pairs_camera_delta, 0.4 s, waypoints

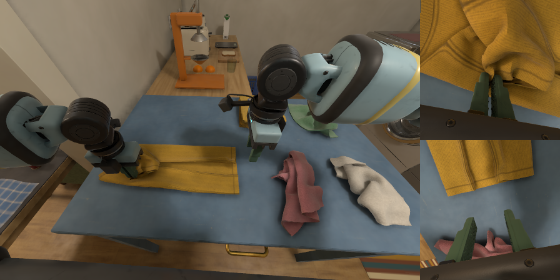R 115 28 393, 0 67 74, 7 -74 67, 40. L -239 101 439, 0 67 75, 100 -2 2, 6. Base. Head 3 48. Camera 1223, 0 -67 -74

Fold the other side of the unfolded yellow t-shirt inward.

R: position x=+0 y=+0 z=+0 | L: position x=+2 y=+0 z=+0 rotation rx=+0.0 ry=+0.1 rz=+0.0 grip=-6 | base forward=+0 left=+0 turn_left=+0.0
